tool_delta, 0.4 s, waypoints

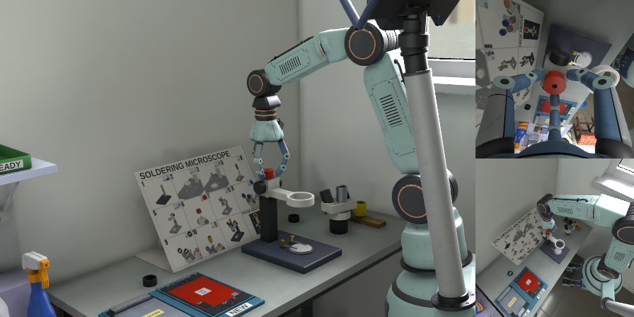R 66 442 1635, 0 100 -1, 51 -1 -86, 45, tips 0 -30 146, 26 15 147, -27 15 147. Base. Camera 673, -1 24 97, 100 4 0

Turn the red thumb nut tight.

R500500499500500501486t500509500i494496500m506496500 B500500500
